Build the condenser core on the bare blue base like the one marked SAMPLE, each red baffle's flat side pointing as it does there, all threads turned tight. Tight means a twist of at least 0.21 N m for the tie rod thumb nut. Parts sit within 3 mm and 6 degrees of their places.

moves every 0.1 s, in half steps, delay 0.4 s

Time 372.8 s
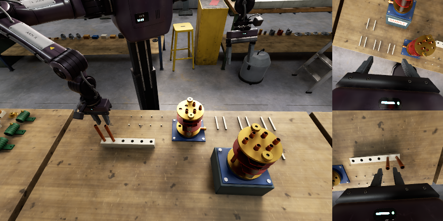C548 R425637358500600500400500506030e366539391 L576599406505592461401500488082e594531504

R498510503
R496522505500500503500
R498528503e509514489
R499528502e506516492
R498526503e509508492
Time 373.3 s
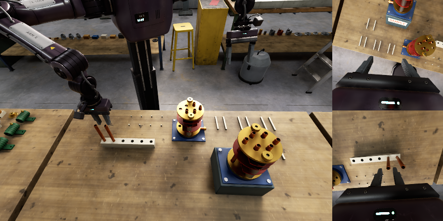C548 R426637358500600500400500506030e366539391 L576599406505592461401500488082e594531504

R499520502
R500510503
R500502503
hold
R499498502500500500470
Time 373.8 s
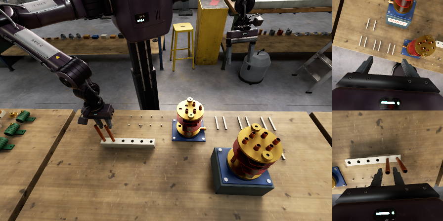C548 R425644358499600500400499506030e368542389 L576599406505592461401500488082e594531504

hold
hold
hold
hold
hold
hold
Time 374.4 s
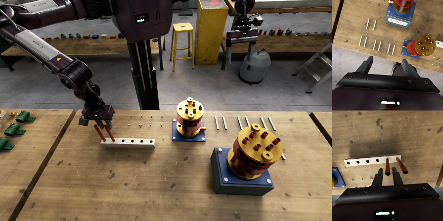C548 R425645358499600500400499506019e368542389 L576599406505592461401500488082e594531504

hold
R500488503
R500474503
R500452503
R502434504
R514424505
R530420510500502500500
R555422517500506500500
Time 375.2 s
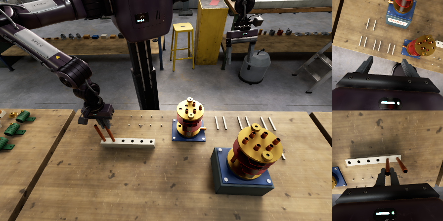C548 R426643358499600500400499506013e367542389 L576599406505592461401500488082e594531504

R573426523500508500500e545456464
R580428524500506500500e559434462
R580428524500506500500e564420469
R579428525501508498500e569414480
R579430525501508498500e571420487
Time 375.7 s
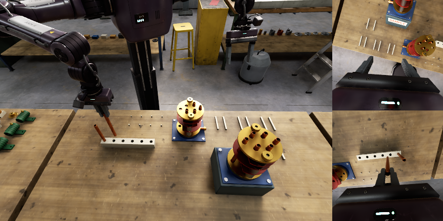C548 R432623360500600500400500508013e368538389 L576599406505592461401500488082e594531504

R582434525500508500500e576426490
R586438526500508500500e583434493
R593448526500508500500e588446494
R598458527500508497500e592448502
R599468528500506497500e596458503
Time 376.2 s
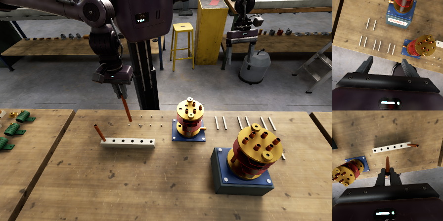C548 R455604366500600500401499515013e385517382 L576599406505592461401500488082e594531504

R598478530500506500500e598476500
R600490531500508500500e602492498
R601498530500508500500e604502502
R601502530500508500500e605506508
R596506529500506500500e599510513
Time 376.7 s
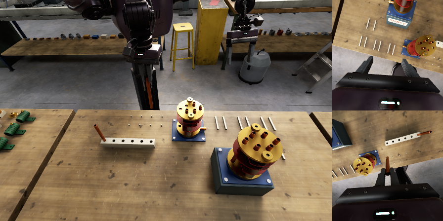C548 R481591373500600500402500522013e409501382 L576599406505592461401500488082e594531504

R580516524500506497500e584516512
R559526518
R530532510
R508534503500502500500
R497522500
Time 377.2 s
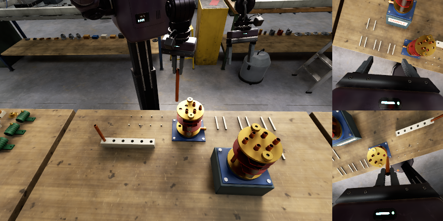C548 R509590381498600501404498529013e437501384 L576599406505592461401500488082e594531504

R496510502
R496504502
hold
R496500502
hold
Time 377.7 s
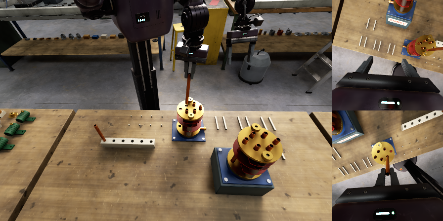C548 R519598383499600501405499532013e447506384 L576599406505592461401500488082e594531504

hold
hold
hold
hold
R494498501
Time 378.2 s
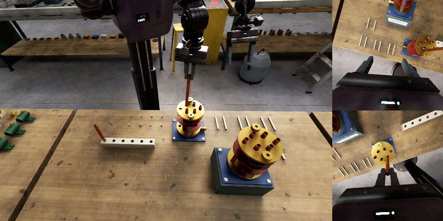C548 R519599383499600501405499532013e447506384 L576599406505592461401500488082e594531504

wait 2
R496498502
hold
R496500502
R494504501
R494508501498500499500
R494512501
R496512502
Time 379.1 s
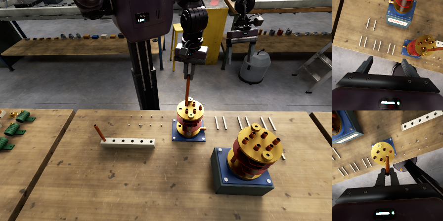C548 R518599383499600501405499532013e447506384 L576599406505592461401500488082e594531504

R496512502
R496510502
hold
hold
hold
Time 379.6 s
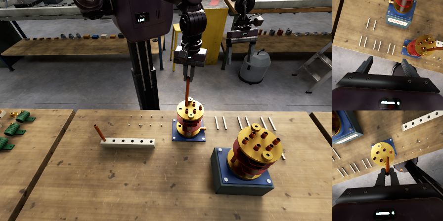C548 R518602383499600500405500532013e446508383 L576599406505592461401500488082e594531504

R496508502
R496520502
R497536500
R497550500
R497558500
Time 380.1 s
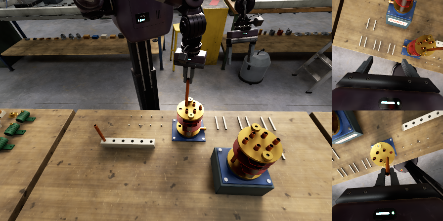C548 R518604383499600500405500532013e447509383 L576599406505592461401500488082e594531504

R496562502
R496562502e516532495
R496560502e518532496
R496558502e518536496
R496556502e515534497
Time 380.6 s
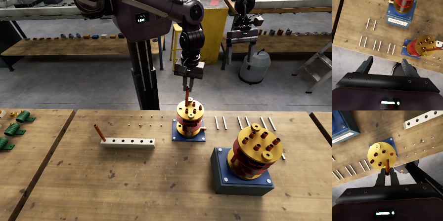C548 R518617383499600500405499531013e449515380 L576599406505592461401500488082e594531504

R496546502
R496532502
R496520502
R496514502501500498510
hold
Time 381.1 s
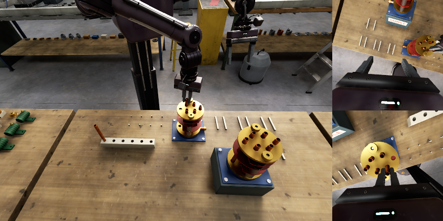C548 R518633383500600500405500532013e453524379 L576599406505592461401500488082e594531504

hold
hold
hold
hold
hold
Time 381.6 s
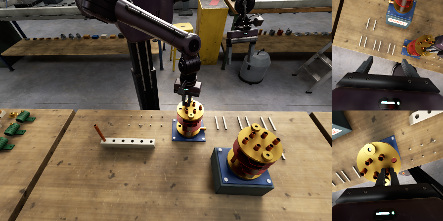C548 R518638383500600500405500532013e454528378 L576599406505592461401500488082e594531504

R497500500
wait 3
R496486502
R494474501
R484460498
R469454494500500500507
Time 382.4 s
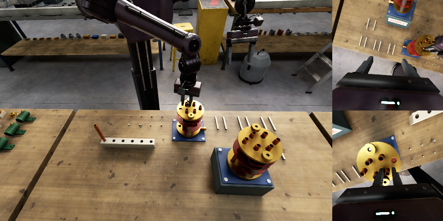C548 R518638383500600500405500532023e454528378 L576599406505592461401500488082e594531504

R441466488
R413484481500502500500e431476482
R396492478500504500500
R390494476
R388496475500502500500
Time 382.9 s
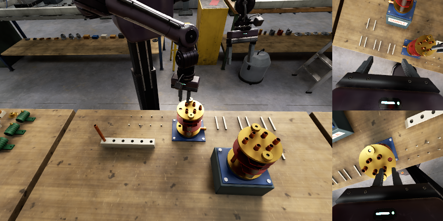C548 R514630382500600500405500531023e450523378 L576599406505592461401500488082e594531504

R390496476500502500500
R389498477500504500500e385524495
R387498476e378540502
R386502475500502503500e382544512
R387504473500502503500e390536524
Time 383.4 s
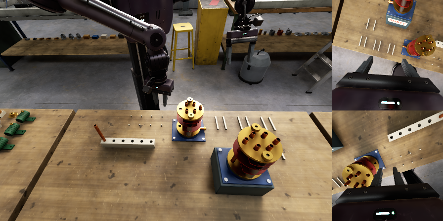C548 R485628375500600500406500534030e425518373 L576599406505592461401500488082e594531504

R388506475500504500500e395524538
R390508476e402532546
R391510477499502502500e405544551
R390510476499502502500
R391510477500504500500
